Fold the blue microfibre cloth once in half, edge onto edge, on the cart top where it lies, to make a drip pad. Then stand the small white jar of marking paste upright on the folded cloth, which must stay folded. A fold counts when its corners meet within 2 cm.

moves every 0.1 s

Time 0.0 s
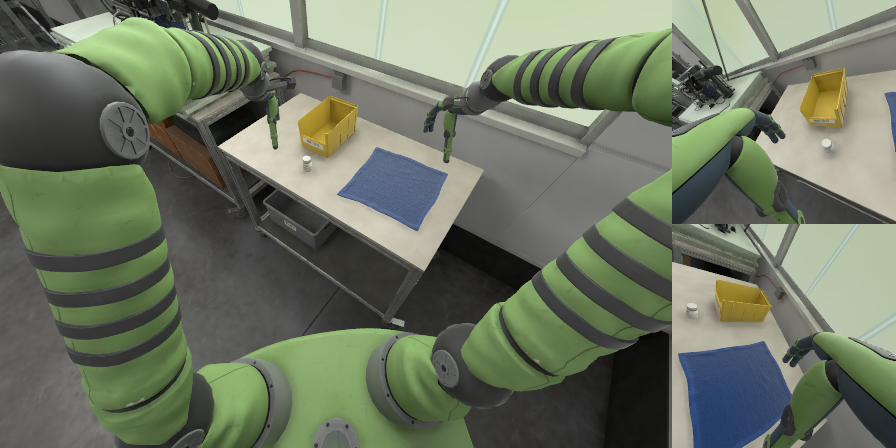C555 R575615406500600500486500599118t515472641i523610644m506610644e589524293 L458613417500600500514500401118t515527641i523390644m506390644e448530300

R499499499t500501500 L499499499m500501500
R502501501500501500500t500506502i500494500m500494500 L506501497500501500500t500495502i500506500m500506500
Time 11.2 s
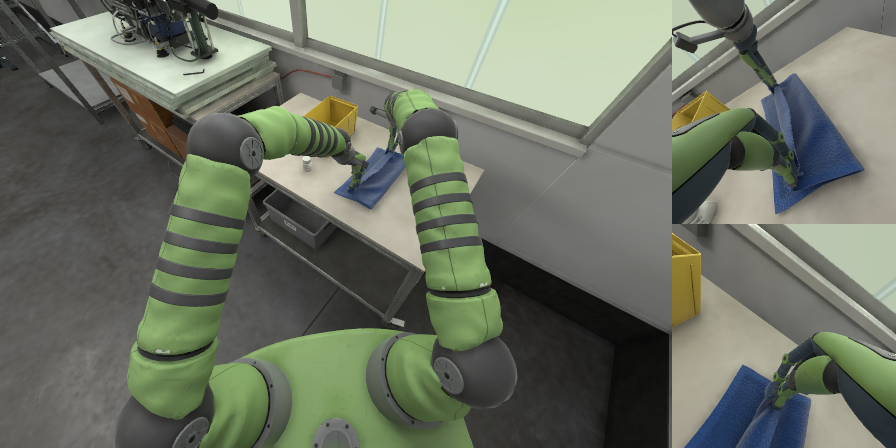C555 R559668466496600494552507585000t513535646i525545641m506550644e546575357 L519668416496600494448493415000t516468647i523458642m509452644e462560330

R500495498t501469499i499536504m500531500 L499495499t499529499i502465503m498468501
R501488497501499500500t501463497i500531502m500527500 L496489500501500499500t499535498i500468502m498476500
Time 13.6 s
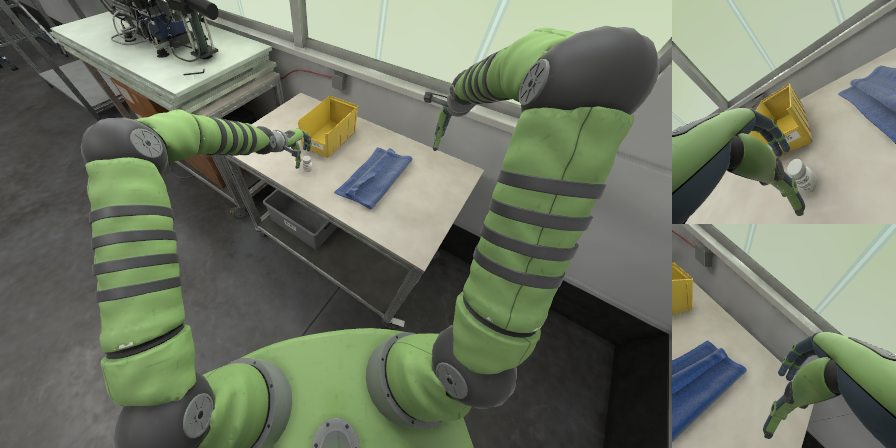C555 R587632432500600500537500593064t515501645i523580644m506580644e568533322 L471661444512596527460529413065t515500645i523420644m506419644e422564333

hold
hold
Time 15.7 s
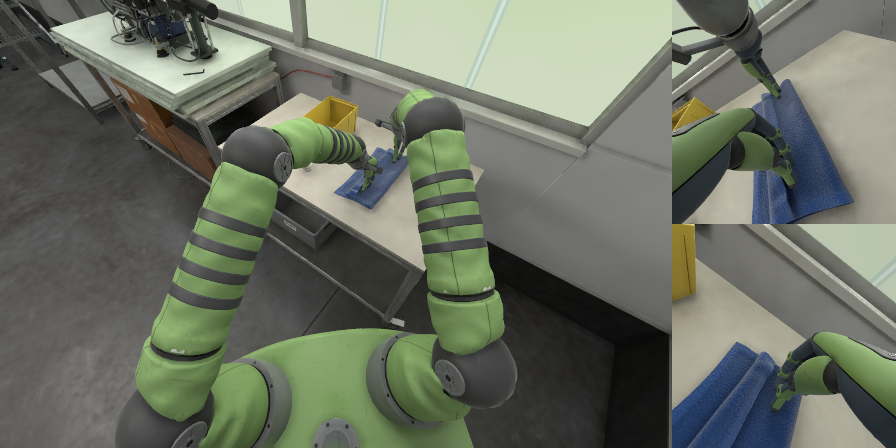C555 R563674456496600494552507585009t515529646i523553643m506554643e545568354 L531674417497600495449495414009t515471646i523447644m506447643e473566330

R497507501 L505509496499500501500
hold
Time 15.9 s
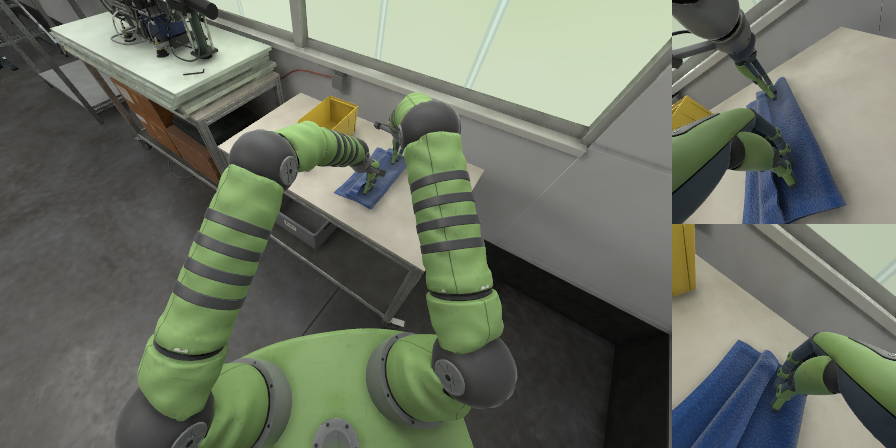C555 R563676457497600494552507585009t515529646i523553643m506554643e544570354 L532676416497600494449493414009t515471646i523447644m506447643e475568330

R499499499500500500500 L500499499500501500500
R499499499
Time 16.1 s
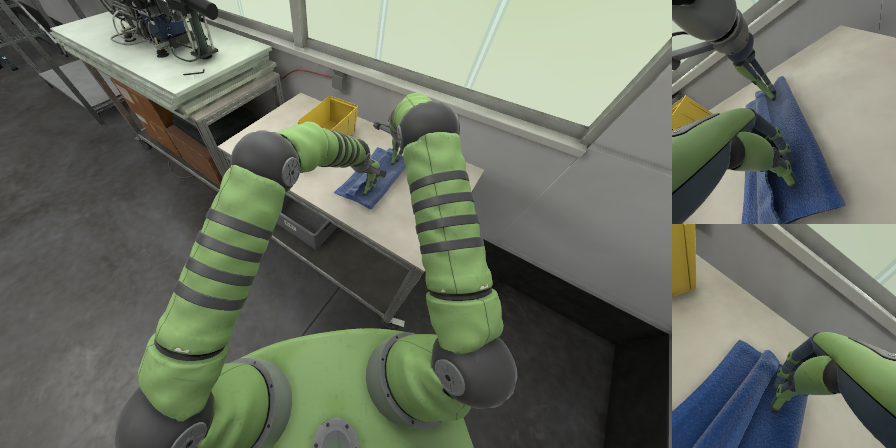C555 R562676457497600494552507585009t515529646i523553643m506554643e544570354 L532676416496600494449493415009t515471646i523447644m506447643e475568330

hold
L499499500
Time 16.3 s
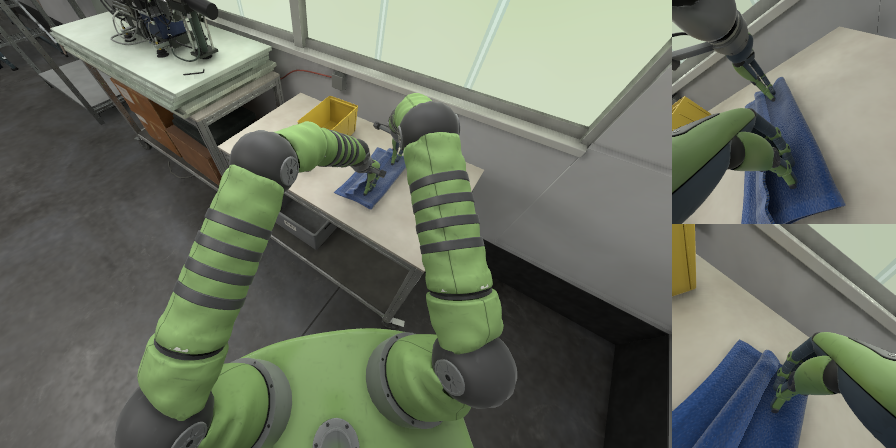C555 R562676457496600494552507585009t515529646i523553643m506554643e544570354 L532676416497600494448493415009t515471646i523447644m506447643e475568331

R495498501 L495499502
R491498505 L490499506
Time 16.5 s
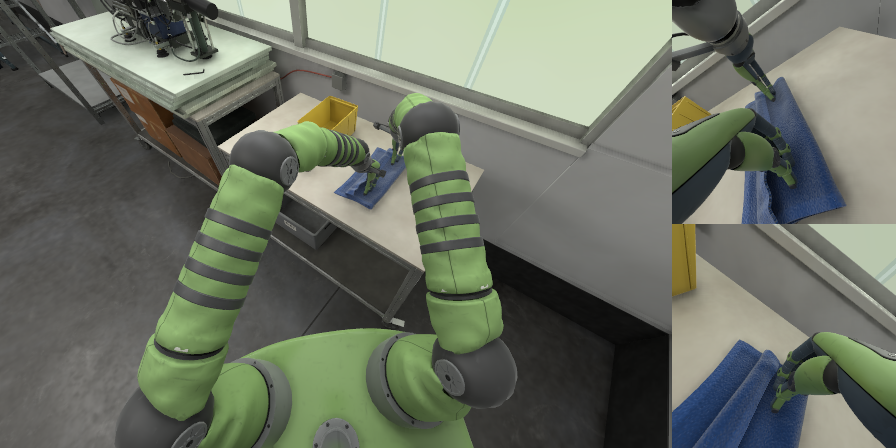C555 R562676457496600494552507585009t515529646i523553643m506554643e544570355 L532676416497600494448493415009t515471646i523447644m506447643e474568331

R485499509 L484499509
R482499512 L481499512
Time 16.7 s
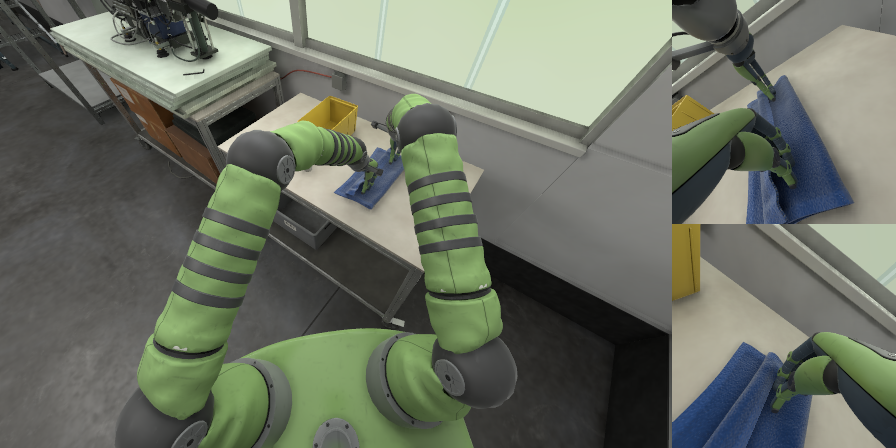C555 R560676459496600494552507585009t515529646i523553643m506554643e543572355 L529676418497600494448493415009t515471646i523447644m506447643e472569332

R480499513 L480499513
R478498514500500500500 L478499514
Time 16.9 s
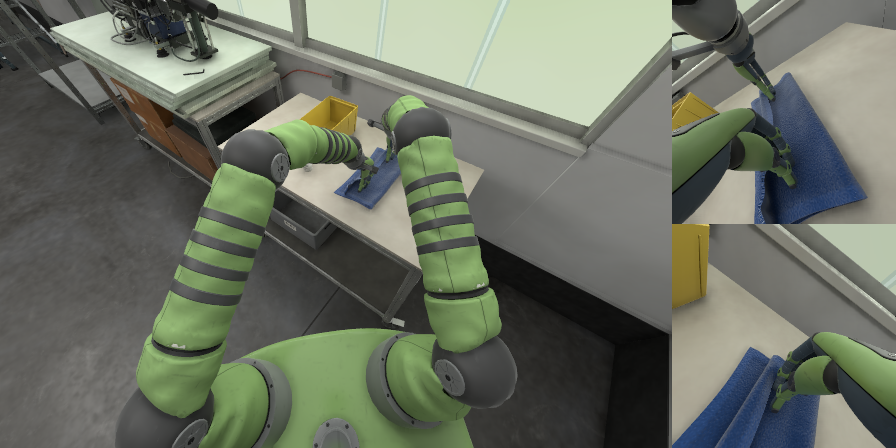C555 R557676460496600494552507585009t515529646i523553643m506554643e542574356 L527676420497600494448493415009t515471646i523447644m506447643e470569333

R478498514 L478499514
R478497514 L478498514
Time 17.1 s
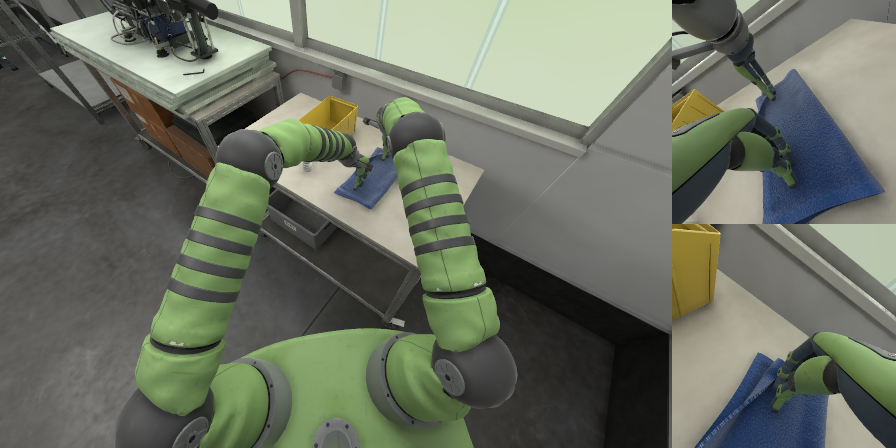C555 R553676464496600494552507585009t515529646i523553643m506554643e541577357 L522676423497600494448493415009t515471646i523447644m506447643e467570335

R483488512 L482488512
R487476509 L486476509
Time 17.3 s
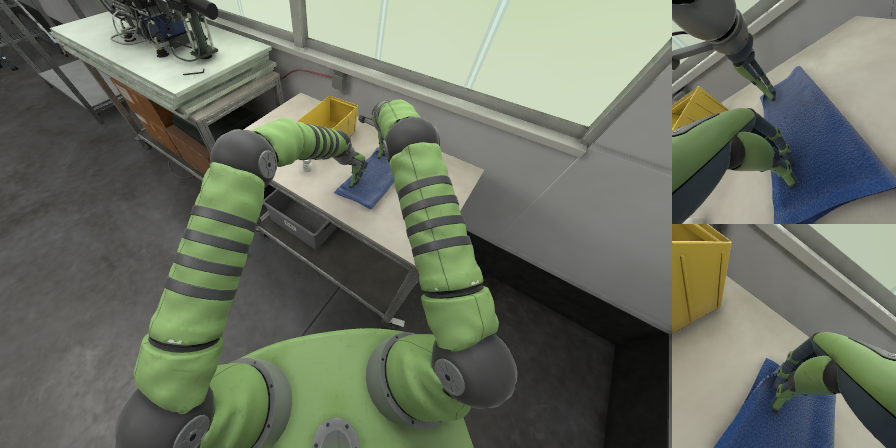C555 R549676466496600494552507585009t515529646i523553643m506554643e540580358 L519676426497600494448493415009t515471646i523447644m506447643e464571336

R492463505 L491463505
R494457503 L494457502
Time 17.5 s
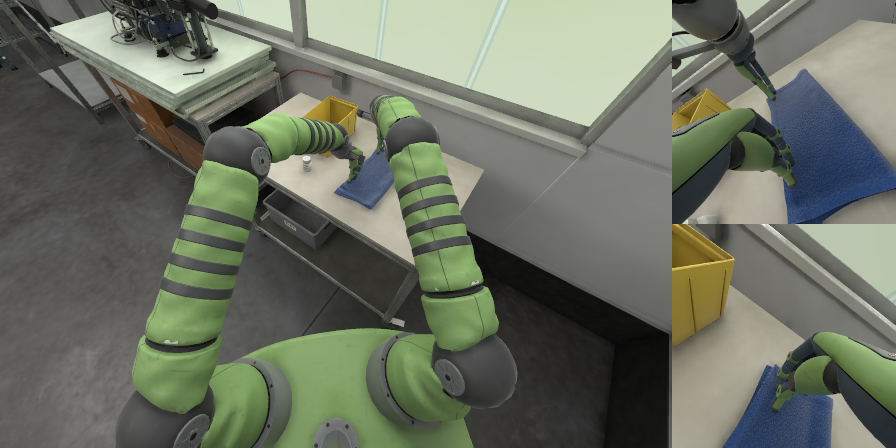C555 R548670468496600494552507585009t515529646i523553643m506554643e540579357 L517670427497600494448493415009t515471646i523447644m506447643e462569335

R496459501 L496460501
R497468500 L498467500
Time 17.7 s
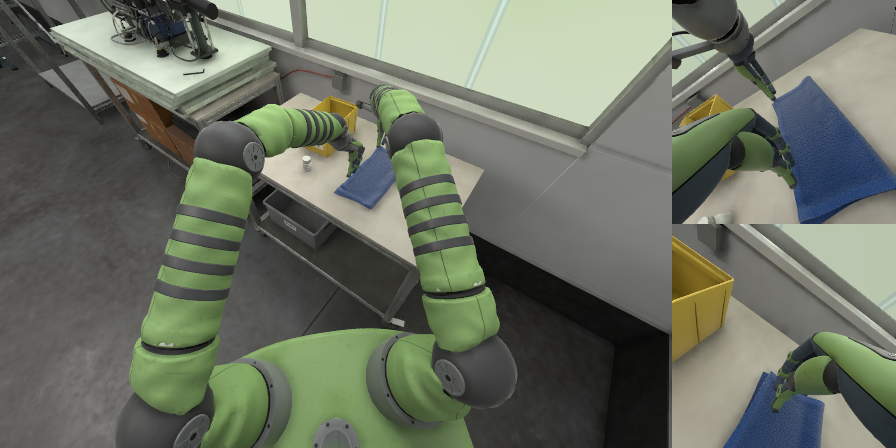C555 R547662468496600494552507585009t515529646i523553643m506554643e540576357 L516662427497600494448493415009t515471646i523447644m506447643e461566334

R498480500 L499481500
L499491499
